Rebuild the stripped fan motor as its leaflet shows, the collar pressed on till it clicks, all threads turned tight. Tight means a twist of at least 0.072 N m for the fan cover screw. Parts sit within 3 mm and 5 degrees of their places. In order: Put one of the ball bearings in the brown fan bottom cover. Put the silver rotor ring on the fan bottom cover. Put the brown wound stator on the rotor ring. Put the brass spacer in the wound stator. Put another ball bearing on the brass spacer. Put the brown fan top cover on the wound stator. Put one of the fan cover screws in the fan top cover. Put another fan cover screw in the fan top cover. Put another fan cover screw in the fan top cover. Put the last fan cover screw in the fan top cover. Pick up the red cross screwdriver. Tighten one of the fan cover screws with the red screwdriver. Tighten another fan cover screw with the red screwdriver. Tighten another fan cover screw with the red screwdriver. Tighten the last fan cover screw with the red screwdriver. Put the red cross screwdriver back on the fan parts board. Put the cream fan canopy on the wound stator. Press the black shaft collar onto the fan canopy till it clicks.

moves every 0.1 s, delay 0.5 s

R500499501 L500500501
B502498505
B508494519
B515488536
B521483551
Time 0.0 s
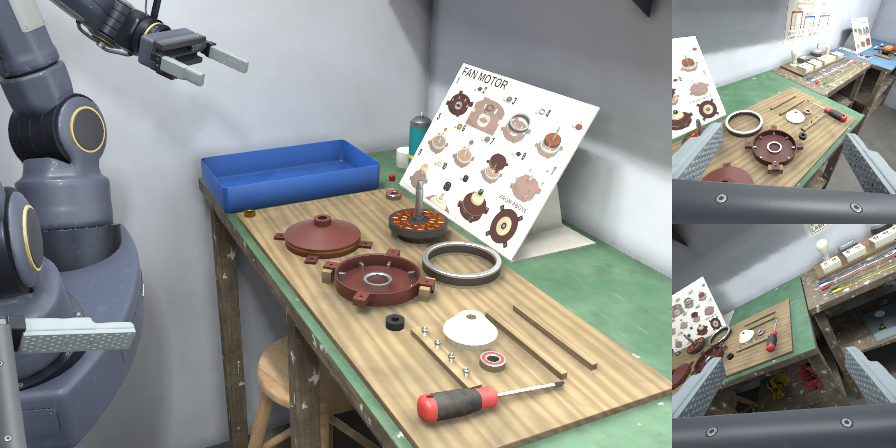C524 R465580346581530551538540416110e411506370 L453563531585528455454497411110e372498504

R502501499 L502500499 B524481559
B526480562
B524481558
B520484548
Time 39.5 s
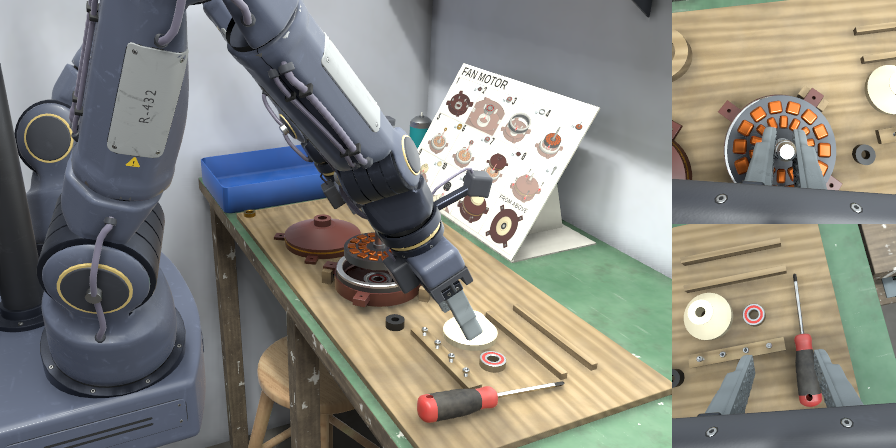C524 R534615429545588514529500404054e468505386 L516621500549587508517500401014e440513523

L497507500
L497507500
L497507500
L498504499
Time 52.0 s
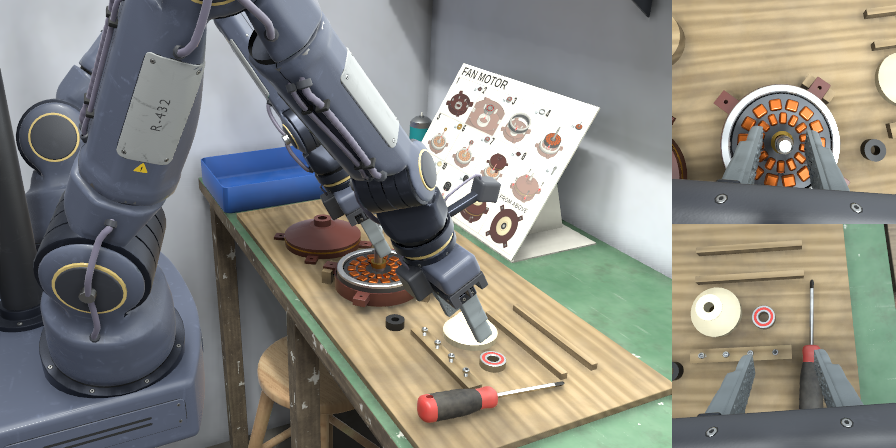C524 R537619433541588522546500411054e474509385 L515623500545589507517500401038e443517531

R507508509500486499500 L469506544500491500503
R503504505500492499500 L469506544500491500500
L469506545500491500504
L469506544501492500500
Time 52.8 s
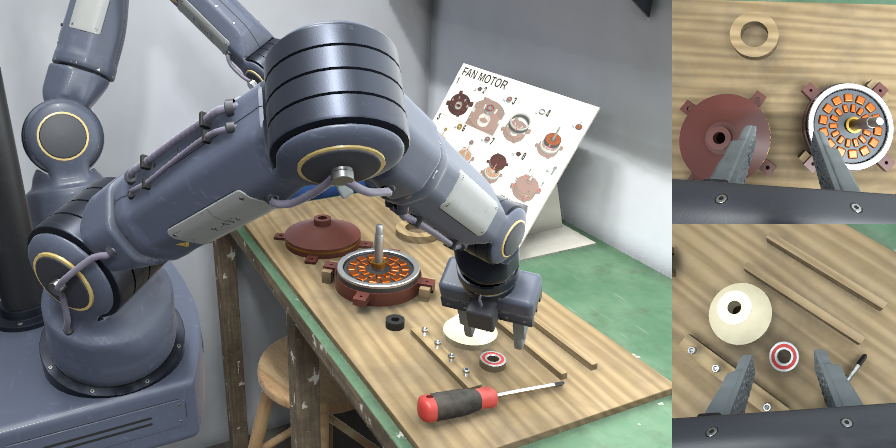C524 R548631444522588543589500455054e496535368 L497610526544589515533500406050e416507538

L475504535501493500500
L481503527501495500500
L488502517500497500500
L494500508500498500500
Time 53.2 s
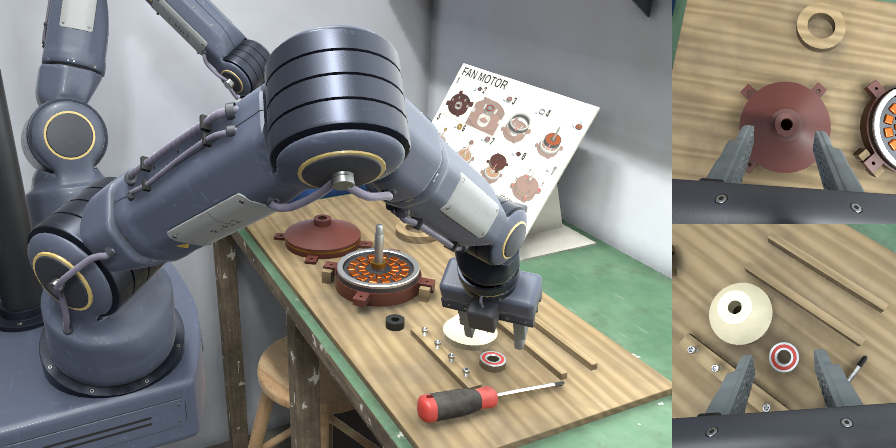C524 R548631444522588543589500455054e496535368 L484613544542589520544500410054e404505539

hold
hold
hold
R500507503
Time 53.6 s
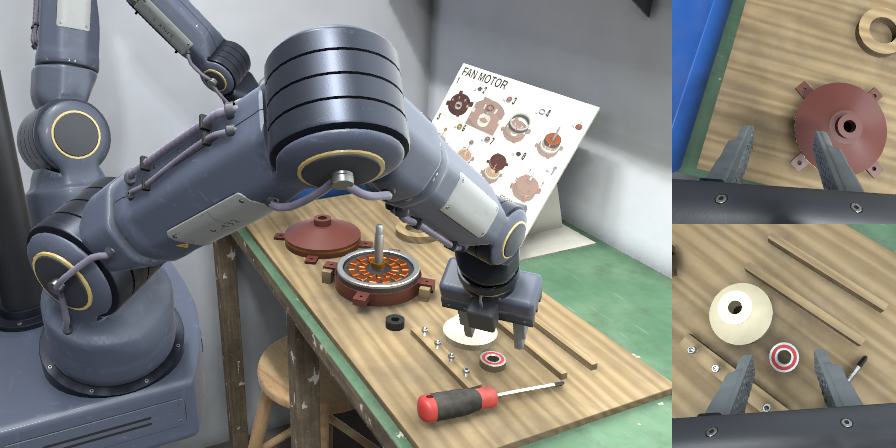C524 R548631444522588543589500455054e496535368 L474615560540588525553500415054e398505538

R501515506
R502518507
R501517505
R500514503
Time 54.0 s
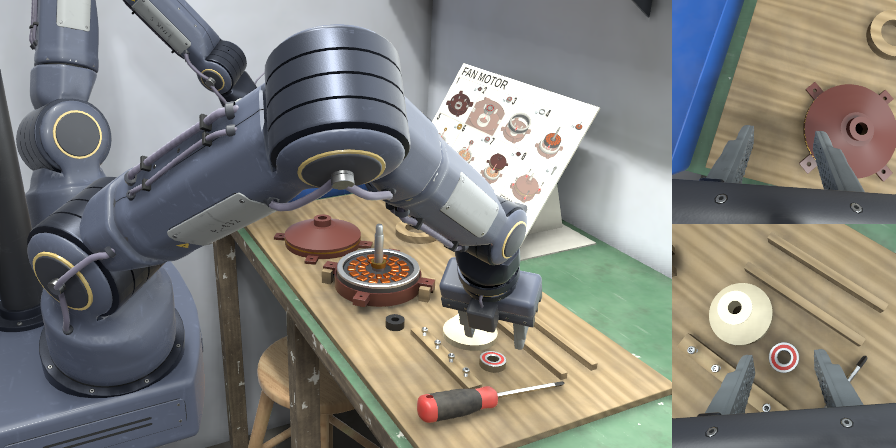C524 R548631444522588543589500455054e496535368 L472615562539588526555500416054e398505538

R499511501
R499506500
hold
hold
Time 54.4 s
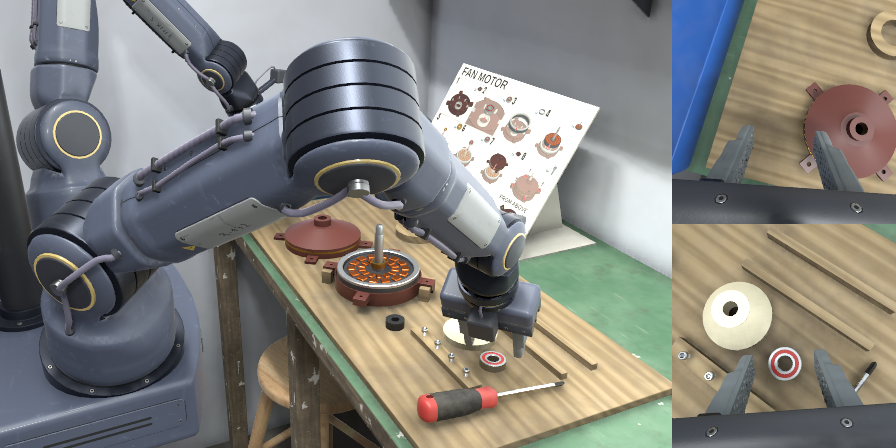C524 R549637446522588543589500455054e499538371 L472615562539588526555500416054e398505538

hold
R499499500500500500460
R499499500500500500460
R499499500500500500460
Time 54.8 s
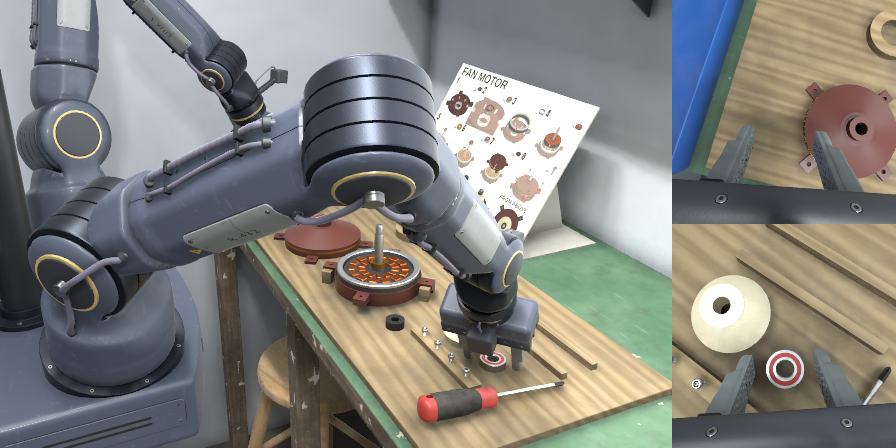C524 R549642447522588543589500455054e502540372 L472615562539588526555500416054e398505538

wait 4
R499499499500500500462
hold
R499499500
hold
hold
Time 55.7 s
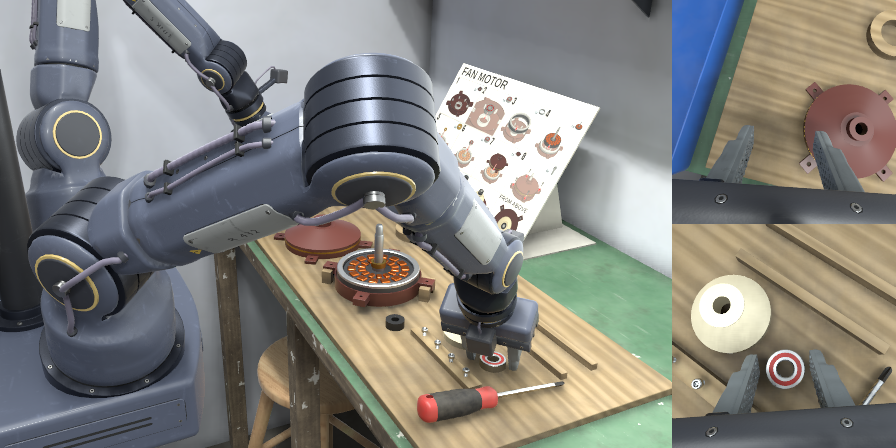C524 R549642447522588543589500455038e502540372 L472615562539588526555500416054e398505538

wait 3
R499489500
R498478501
R494470508500502500500
R488467518500504500500
R481470530500506500500
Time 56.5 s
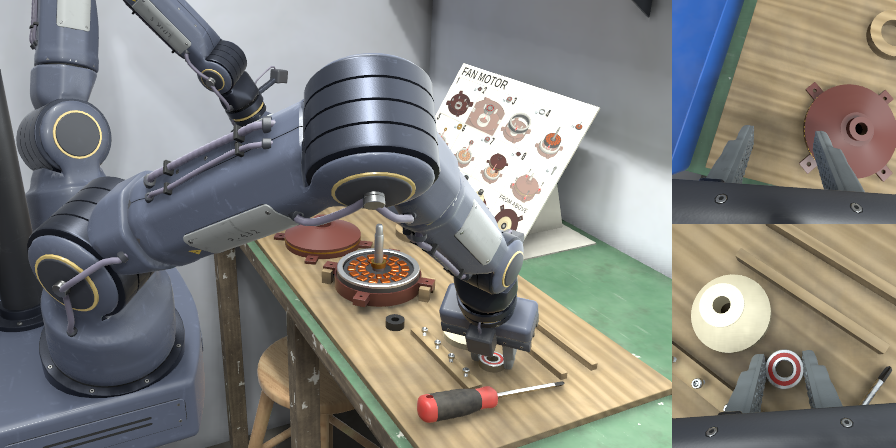C524 R549642447522588543589500455033e502540372 L472615562539588526555500416054e398505538

R476478537500508500500
R474481540500508500500 L499500500
R474481540500508500500
R474481540500509500500
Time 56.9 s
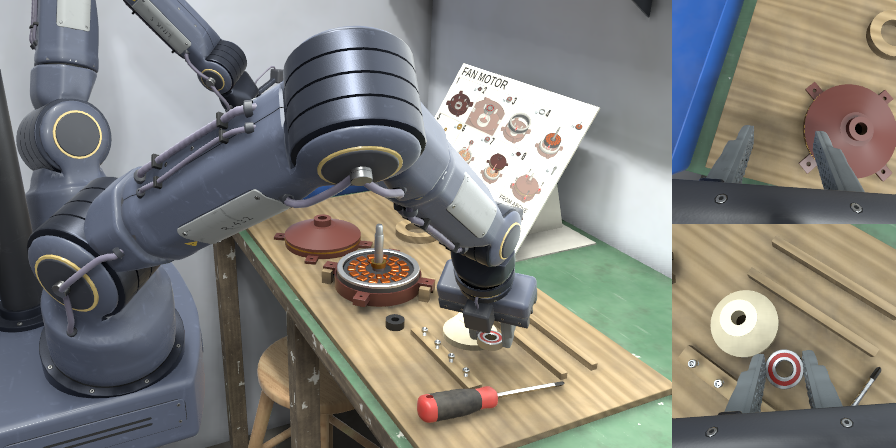C524 R547632450523588542588500453033e499536372 L472615562539588526555500416054e398505538

R474481541500509500500
R474481541500509500500
R474481541500509500500
R474482540500508500500
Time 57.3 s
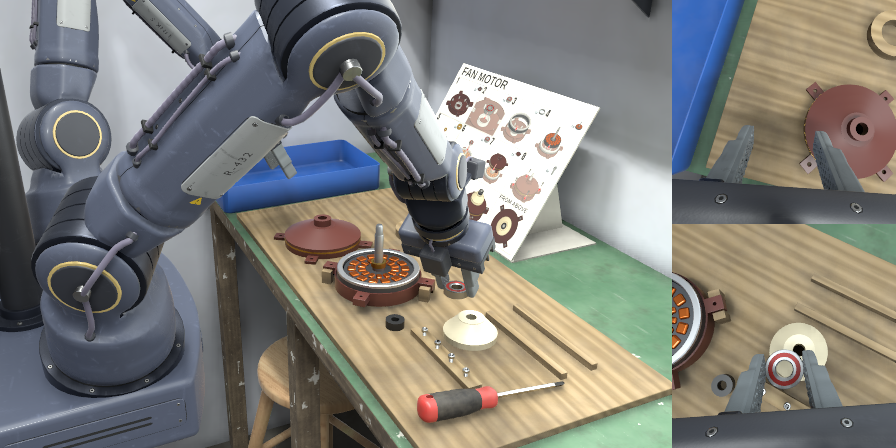C524 R537623465527588539582500443033e494522387 L472615562539588526555500416054e398505538

R474482539501508500500
R478487533501507500500
R482493527500506500500
R489503515
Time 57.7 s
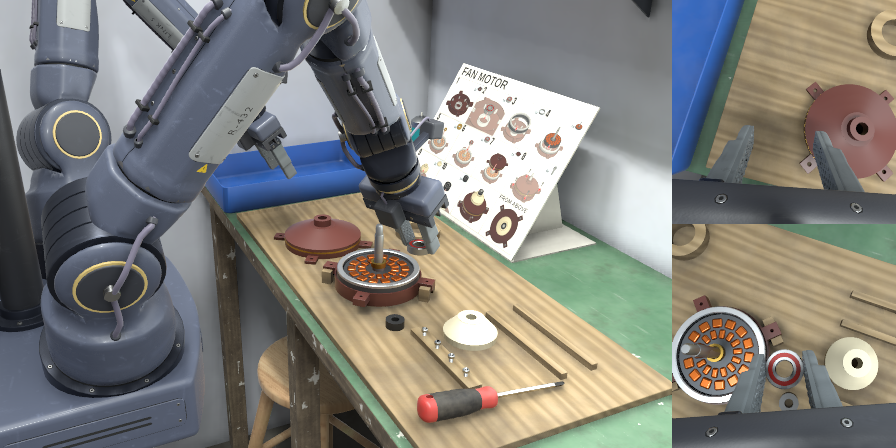C524 R526615483532588535574500433033e489514403 L472615562539588526555500416054e398505538

R496510505
R499508499
R499503498
hold
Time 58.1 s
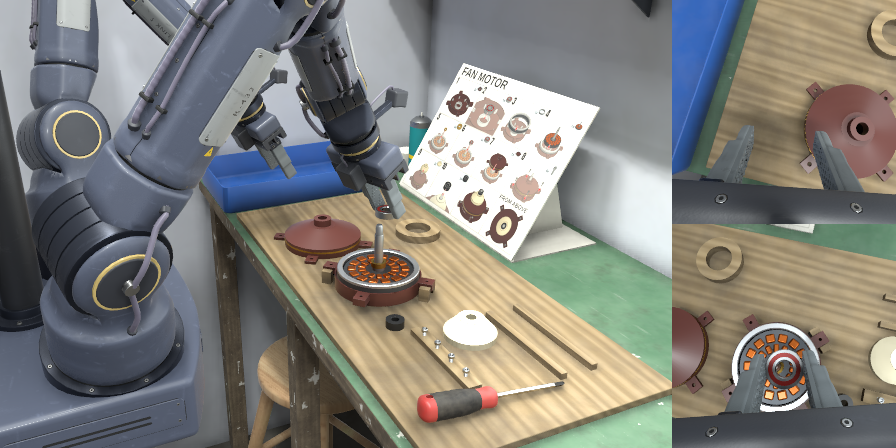C524 R516609499536588531566500425033e486511416 L472615562539588526555500416054e398505538

hold
hold
hold
R500499499
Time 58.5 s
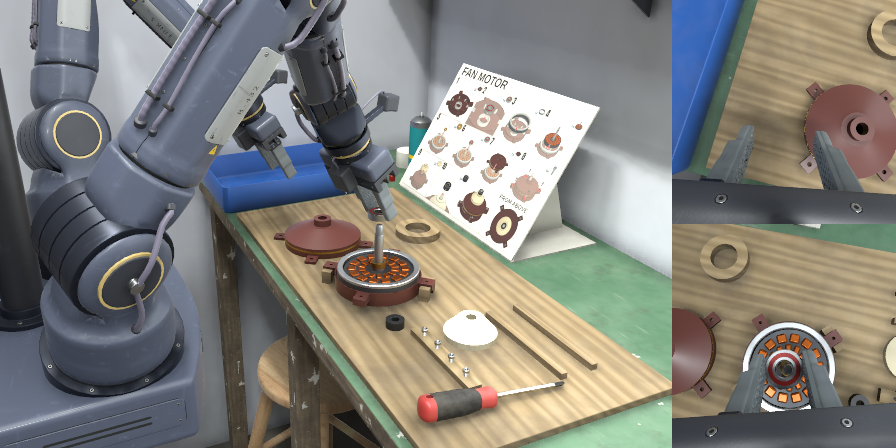C524 R515612502537588530565500424033e486513421 L472616562539588526555500416054e398505538

R500499498500501500500
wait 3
R500504499
R501509498
R501512498501500500500
R500512498
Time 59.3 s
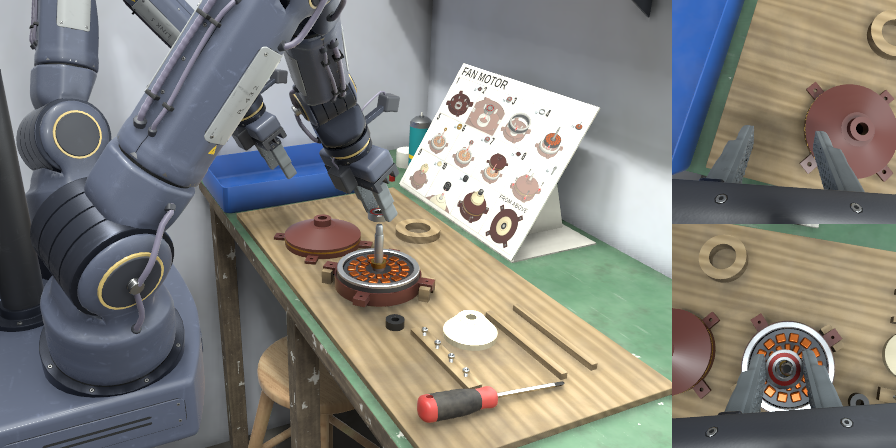C524 R515612501537588530564500423033e486512421 L472615562539588526555500416054e398505538

R499511499
R499512499
R499517499
R499521499
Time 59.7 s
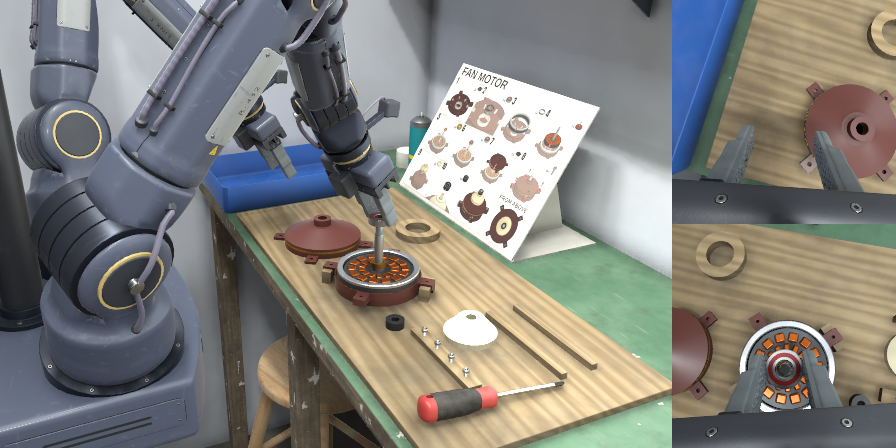C524 R515614501537588530564500423033e487513422 L472615562539588526555500416054e398505538

R500520499
R500516499
R500512499
R500509499e500503509
